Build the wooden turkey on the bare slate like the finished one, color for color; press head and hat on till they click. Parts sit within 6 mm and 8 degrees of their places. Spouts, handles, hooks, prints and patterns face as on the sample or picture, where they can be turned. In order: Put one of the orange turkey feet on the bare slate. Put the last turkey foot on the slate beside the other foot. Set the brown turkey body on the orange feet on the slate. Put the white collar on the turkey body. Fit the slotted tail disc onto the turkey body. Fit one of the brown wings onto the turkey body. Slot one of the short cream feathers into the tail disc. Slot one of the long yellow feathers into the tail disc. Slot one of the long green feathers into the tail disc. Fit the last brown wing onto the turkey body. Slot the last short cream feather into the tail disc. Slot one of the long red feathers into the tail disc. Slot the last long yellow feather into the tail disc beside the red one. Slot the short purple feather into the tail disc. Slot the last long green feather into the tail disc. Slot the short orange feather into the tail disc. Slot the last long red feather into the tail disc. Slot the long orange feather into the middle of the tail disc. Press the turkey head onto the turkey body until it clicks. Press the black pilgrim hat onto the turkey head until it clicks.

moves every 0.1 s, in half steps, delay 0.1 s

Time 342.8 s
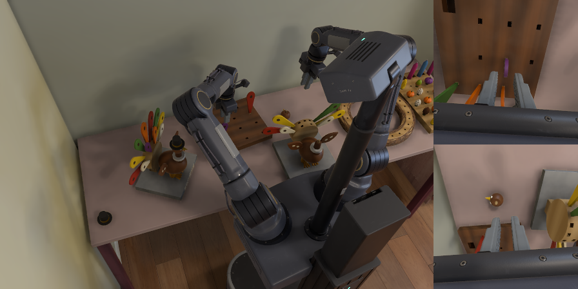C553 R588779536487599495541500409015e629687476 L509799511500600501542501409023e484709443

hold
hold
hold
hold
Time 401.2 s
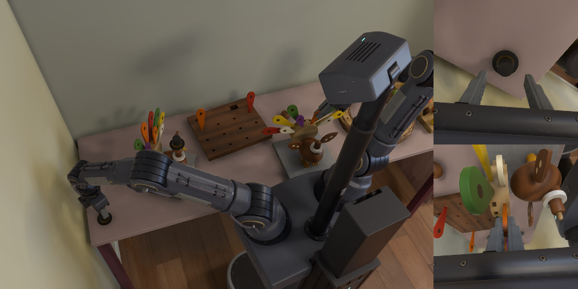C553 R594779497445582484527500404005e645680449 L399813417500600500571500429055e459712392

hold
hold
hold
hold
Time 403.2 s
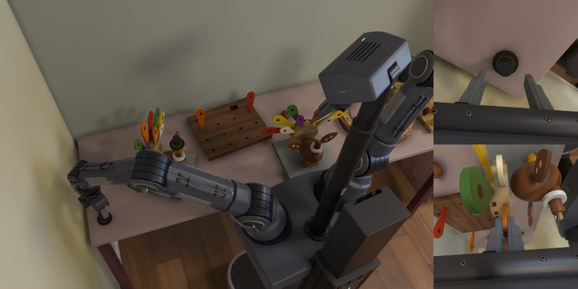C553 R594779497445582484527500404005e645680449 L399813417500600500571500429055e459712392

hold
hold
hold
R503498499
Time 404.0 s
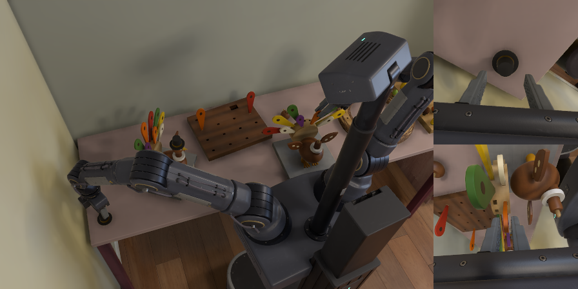C553 R597775498445582484527500404015e647680446 L399813417500600500571500429055e459712392

R507458522501498496500
R482468532503498492500
R454480545504498489500
R433488553505496485500
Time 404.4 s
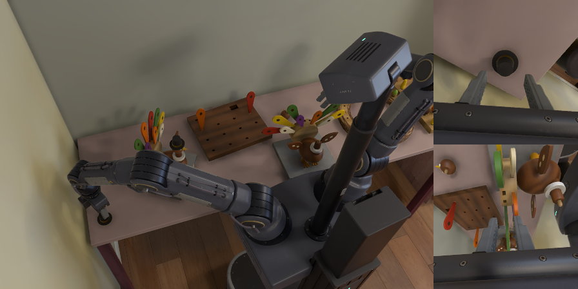C553 R593768505450585485529500404023e646680449 L399813417500600500571500429055e459712392

R419494556506496483500
R414498557505498485500
R415500555505498485500
R415502555506496483500
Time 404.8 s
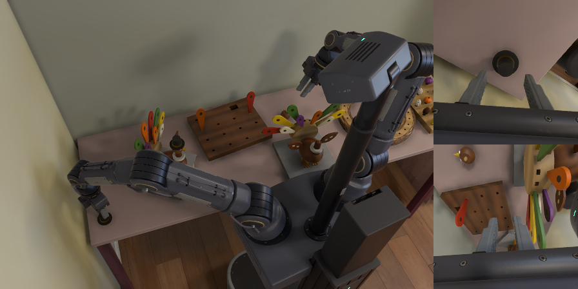C553 R574767518462592487531499405023e633681464 L399813417500600500571500429055e459712392

R415506555505496485500
R415512555505496485500
R418520554506498483500
R422528553506498483500
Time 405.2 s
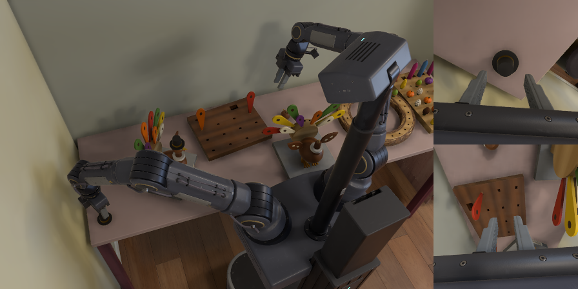C553 R555770530475596489534498406023e615687478 L398813417500600500571500429055e459712391

R427542551505496485500e401546546 L503498499
R435554545505496485500e408552540
R448556535506498489500e427550534
R467548520504498495500
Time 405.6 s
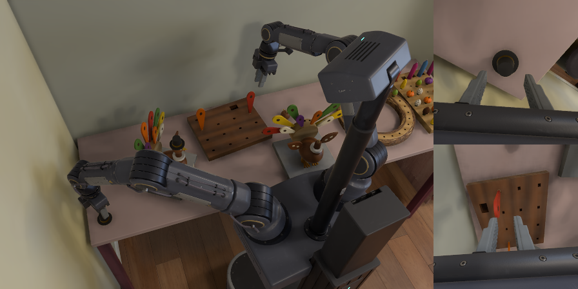C553 R540781540486599492536497407023e595698487 L398813417500600500571500429055e459711391

R485538507
R496528501501500498500
R503516499
R503504499
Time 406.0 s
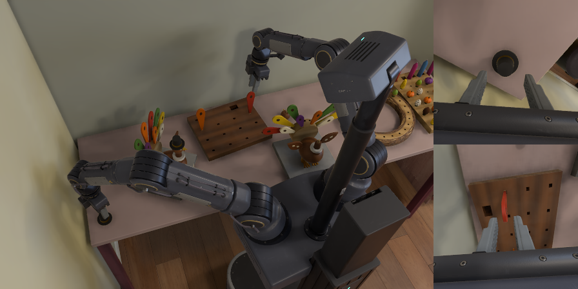C553 R538788542488599492536497407023e592702489 L398813417500600500571500429055e459711391

hold
hold
hold
hold
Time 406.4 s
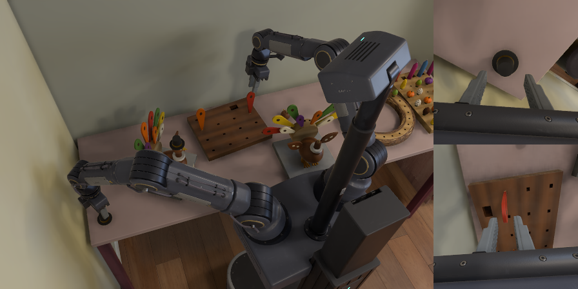C553 R538788541488599493536497407023e592702489 L398813417500600500571500429055e459711391

R504498499
hold
hold
hold
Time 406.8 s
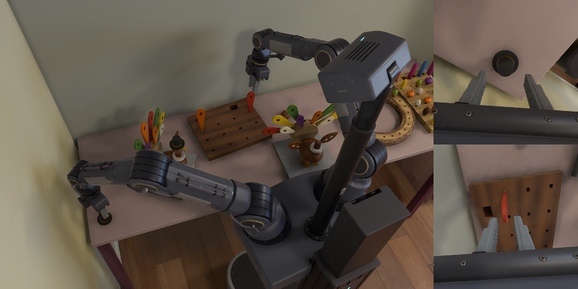C553 R538788542488599493536497407023e592701489 L398813417500600500571500429055e459711391

hold
hold
hold
hold
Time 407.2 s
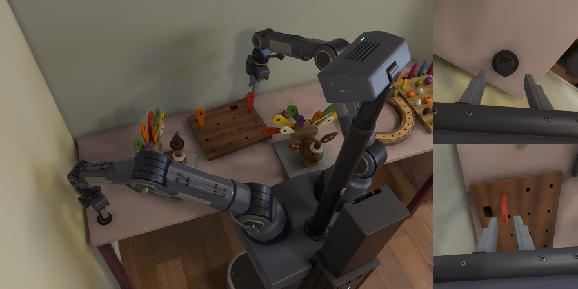C553 R538788542488599493536497407023e592701489 L398813417500600500571500429055e459711391

hold
hold
hold
hold
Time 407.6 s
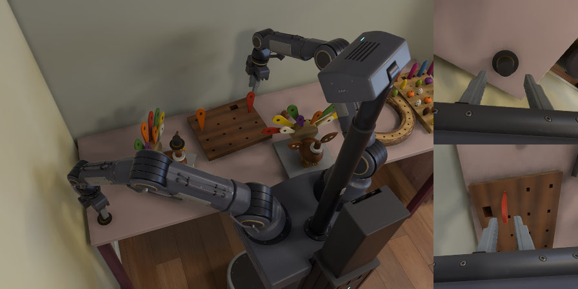C553 R538788542488599493536497407023e592701489 L398813417500600500571500429055e459711391

hold
hold
hold
hold
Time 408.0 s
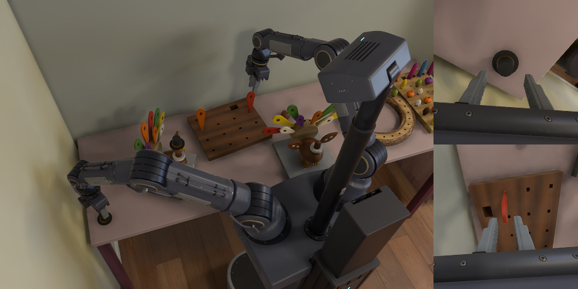C553 R538788542488599493536497407023e592701489 L398813417500600500571500429055e459711391

hold
R503504497501498503500
R503512497503496503500
R502524494504494501500
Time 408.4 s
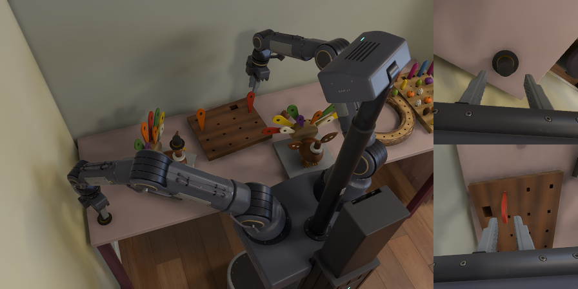C553 R538789541487599493538499407023e592701489 L398813417500600500571500429055e459711391

R498534493504492501500
R498540493
R499538496
R499530497
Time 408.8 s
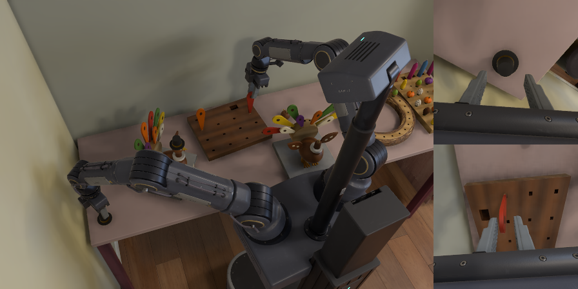C553 R537797540487599494541500409023e591703491 L398813417500600500571500429055e459711391

R499518497
R501508498
hold
hold
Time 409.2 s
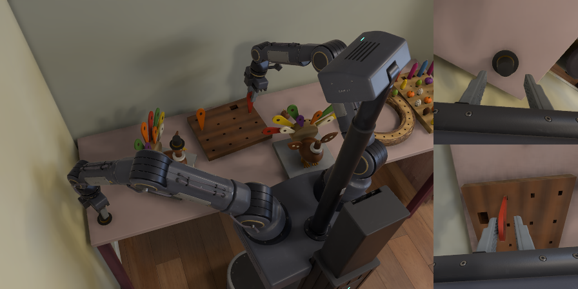C553 R537800540487599495541500409023e590704491 L398813417500600500571500429055e459711391

R503498499500500500476
hold
hold
hold
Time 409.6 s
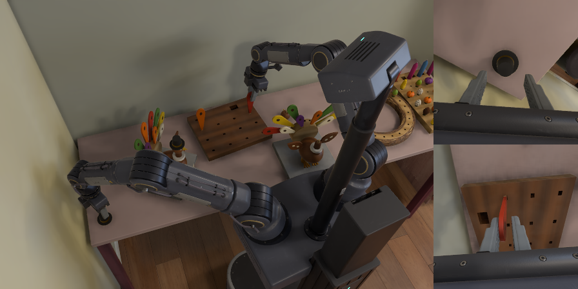C553 R537800540487599495541500409006e590704491 L398813417500600500571500429055e459711391

hold
hold
hold
R503488499
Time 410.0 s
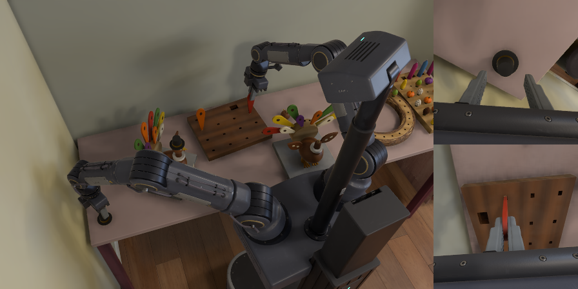C553 R537800540487599494541500409005e590704491 L398813417500600500571500429055e459711391

R503476499
R505458498
R510446495
R528440487498500506500
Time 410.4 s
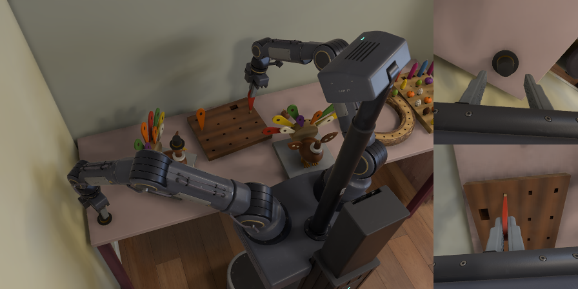C553 R537792540487599495541500409005e593701489 L398813417500600500571500429055e459711391

R551440475497502509500
R569446465496504511500
R578452459494504511500
R585456458493504513500
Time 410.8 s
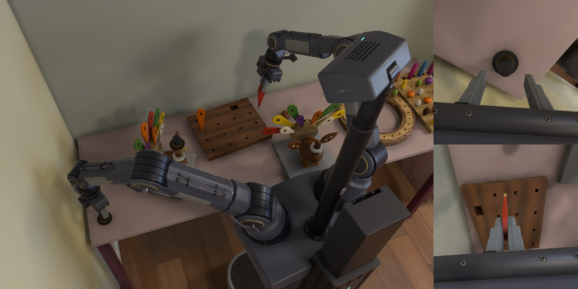C553 R551780533479597493539501408005e609690482 L399813417500600500571500429055e459711391

R585460458493504513500
R587460456495506513500
R587460456495506513500
R585462456493504514500
